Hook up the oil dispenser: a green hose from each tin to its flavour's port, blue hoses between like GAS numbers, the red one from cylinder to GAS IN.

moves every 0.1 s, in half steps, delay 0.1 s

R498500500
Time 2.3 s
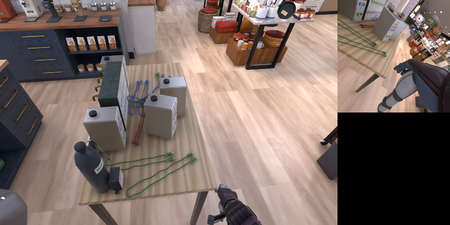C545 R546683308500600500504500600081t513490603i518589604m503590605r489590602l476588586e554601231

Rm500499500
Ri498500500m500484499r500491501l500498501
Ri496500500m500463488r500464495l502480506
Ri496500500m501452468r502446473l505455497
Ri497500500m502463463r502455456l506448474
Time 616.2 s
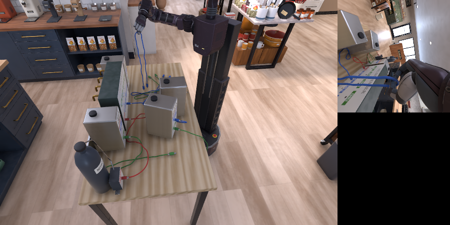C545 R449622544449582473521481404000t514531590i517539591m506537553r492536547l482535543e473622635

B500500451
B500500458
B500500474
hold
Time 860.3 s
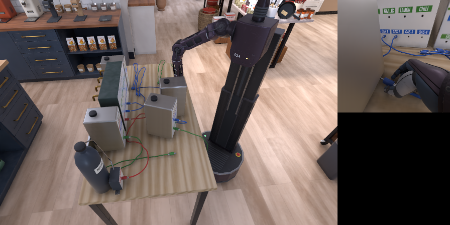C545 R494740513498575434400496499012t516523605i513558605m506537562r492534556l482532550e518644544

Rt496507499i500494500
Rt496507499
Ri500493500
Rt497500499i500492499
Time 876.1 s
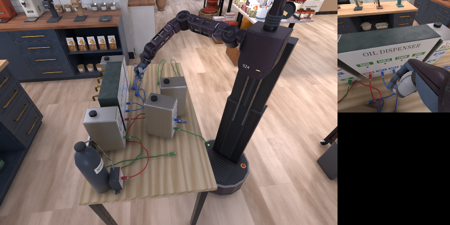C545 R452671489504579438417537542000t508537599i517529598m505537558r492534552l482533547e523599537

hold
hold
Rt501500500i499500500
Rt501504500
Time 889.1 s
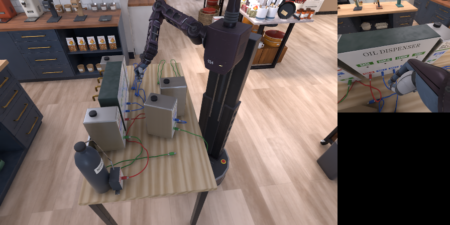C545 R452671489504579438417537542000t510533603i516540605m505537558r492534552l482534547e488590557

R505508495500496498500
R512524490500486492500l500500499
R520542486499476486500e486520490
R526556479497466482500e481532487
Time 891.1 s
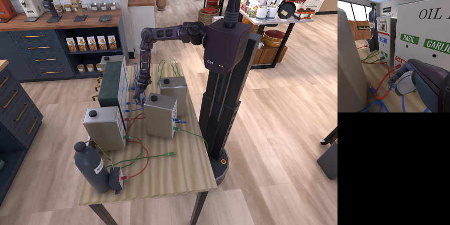C545 R453713474532579448417497445000t510533603i516540605m505537557r492534551l482534546e471619534

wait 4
R502498500
hold
hold
hold
R505500493t501502499i501501500
R508502488t501496500i500507501m500500502r500500501l500500501
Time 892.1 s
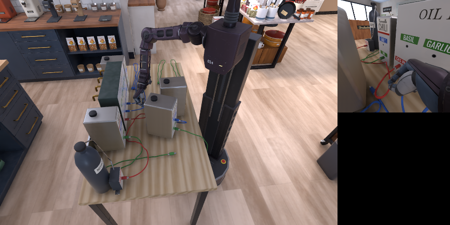C545 R453713475532580449417498445000t510533603i516540605m505537557r492534551l482534546e471619534

R510506480t501487501i500517502m500500504r500501503l500500502
R513508473t501484501i499522502m500500505r500500503l500500503
R516512466t501488501i499517500r500501503
R519516462i498508499r500500502
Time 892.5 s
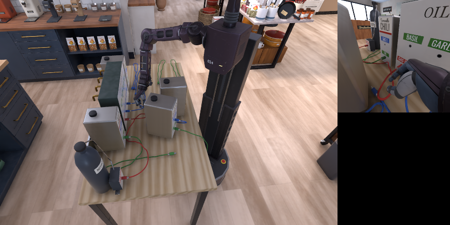C545 R454714471532580449417497445009t511523604i516552607m505537561r492535553l482534548e470620532

R520520457t500499500l500500501
R520522457t501501500i498500499r500499501
R519522460i498499500
R516520466i499499500l501499501
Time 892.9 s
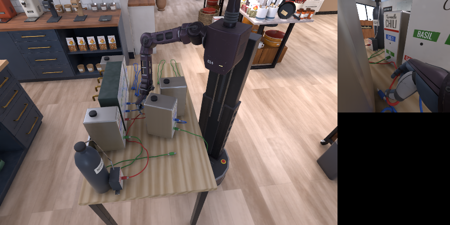C545 R458718463532580449417498445018t511518604i514560606m505537562r492534555l482534549e469625527

R513518473
R510514480
R508510486t500501500i499499499
R505508493
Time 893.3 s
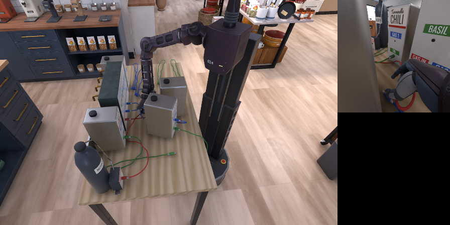C545 R461722458532580449417498445017t512519604i513560606m505537562r492534555l482533550e469629522

hold
hold
hold
R504510499
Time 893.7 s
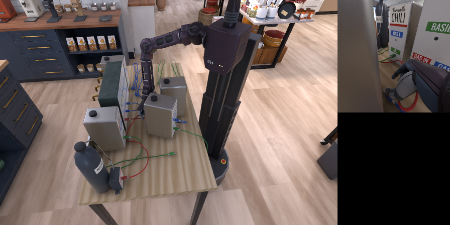C545 R461723457532580449417497445016t512520604i512559605m505537562r492534555l482533550e469630521

R504524497
R506544497498500500500
R506556499
R506556499
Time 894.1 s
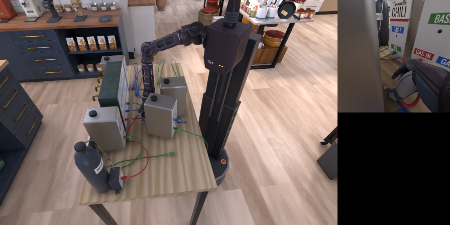C545 R461729457532579448417497445015t512520604i512559605m505537562r492534555l482533550e470634518

R504548499
R504538499
R502530500
R502520500
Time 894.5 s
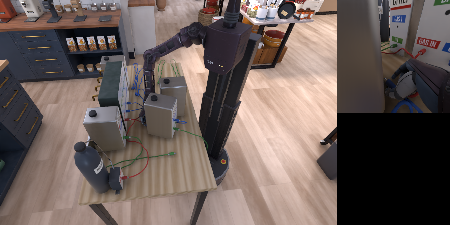C545 R462738457532579448417497445016t512520604i512559605m505537562r492534555l482533550e473643513

R502514500
hold
hold
Rt497499501
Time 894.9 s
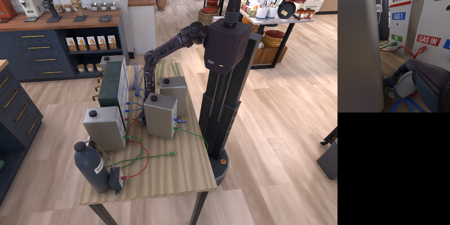C545 R461740457531579448417497445015t515521604i512559605m505537563r492534555l482533550e474645511

Rt498506499i501493499m500500499l500500499
Rt499516496i502484496m500500497r500500498l500500498
Rt500524492i504477492
Rt497496501i499506501m500500501r500500501l500500501
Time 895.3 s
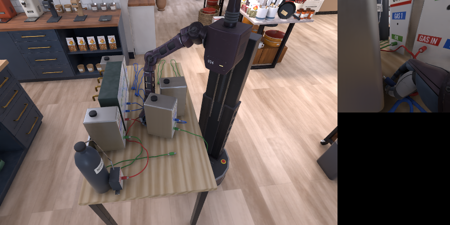C545 R462740457532580448417497445006t515526603i513551604m505537561r492534555l482533549e474645511

R504504497t496492502i499509502r500500501
Rt495490502i498510502r500500502
Rt495490502i498508502m500500502
R504506499t494489501i498507501
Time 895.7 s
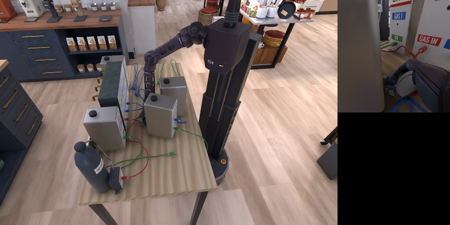C545 R461740457531579448417496445010t515525604i513557605m505537562r492534556l482533550e474645511

Rt494489501i498506500
Rt496501501i499496500m500500499r500500499
Rt497503501
Rt498503500i500494500
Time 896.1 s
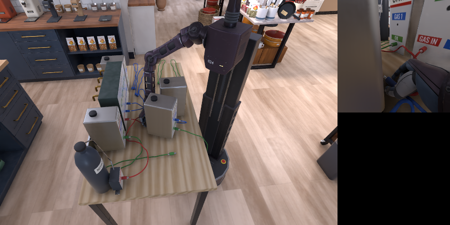C545 R461740457531579448417496445013t515523605i512559606m505537563r492534556l482533550e474645511

Rt498506499i501491499
Rt498506499i501491499
hold
Rt498500500i500495499
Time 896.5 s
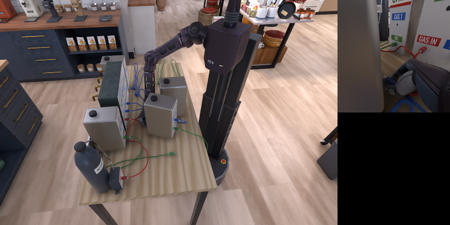C545 R461740457531579447417496445007t515526605i513555606m505537562r492534555l482533550e474645511

Rt498510497i501486496m500500499r500500499l500500499
Rt500521492i504475490m500500497r500500497l500500498
Rt501530485i506467483l501500498
R504506501t502529486m500500497l501500498
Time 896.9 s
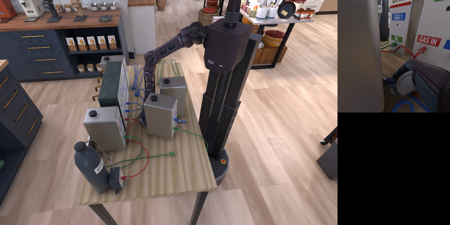C545 R461740456531579447417496445003t515529604i513552606m505537560r492534554l482533549e474645511

R506502501m500500497r500500498l501501498
R507496503r500500498
R505484503m500500497r500500498l500500498
R503470504
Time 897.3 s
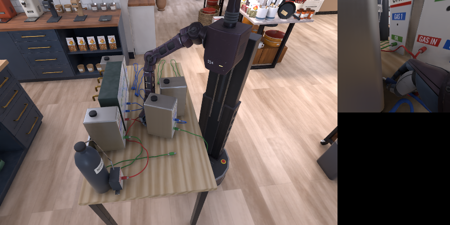C545 R462740457531580448417497445002t515529604i513552605m505537557r492534552l483533547e474644512

R500454502t502527487i506470485m500500498r500500498l500500498e482458522
R502446502t501522491i505475489m500500498r500500498
R502450500t501525489i505473487m500500498r500500498l500500498
R500464498t502528487i506470485m500501498r499501498l500501498
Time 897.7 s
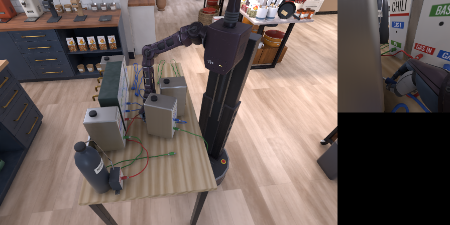C545 R462731458531580448417497445003t514529604i513552606m505537554r492534549l482533545e471637516

Rt502529485i506469483
R502494498t502528487i506470485m500501499
Rt501520492i504478491r500501499l500501499
Rt500514495i502484494
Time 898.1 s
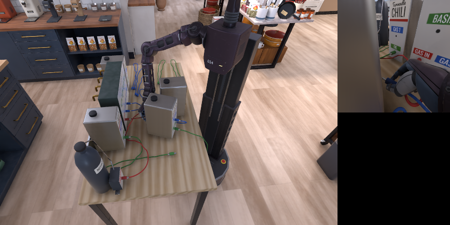C545 R462728458531580448417497445003t514529604i513551606m505538553r491535548l482534543e470634519

Rr500501499
hold
hold
hold
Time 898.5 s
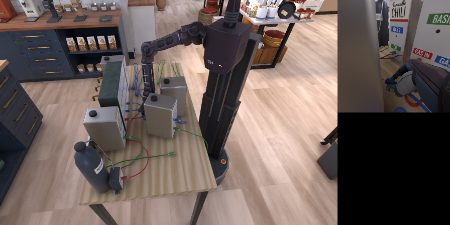C545 R462728458531579448417497445004t513528604i513552606m505538553r492536547l482535543e470634519

hold
hold
hold
hold
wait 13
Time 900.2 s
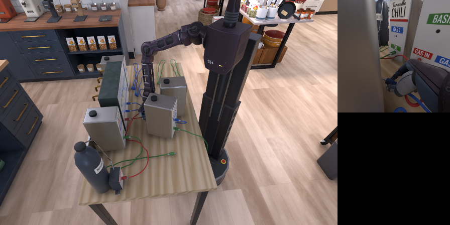C545 R462728458531579448417497445004t513528604i513551606m505538553r492536547l482535543e470634519

hold
hold
Rt502515495
hold
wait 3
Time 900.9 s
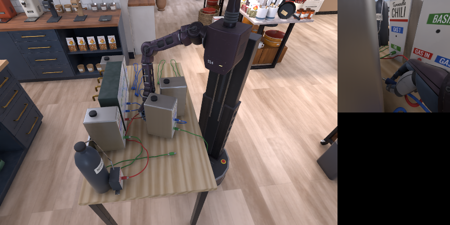C545 R462728458531579448417497445004t514528604i513551606m505538553r492536547l482535543e470634519

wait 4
R498492502502498500500
R495486505502498498500
R489476508503498493500
R488466510504500491500
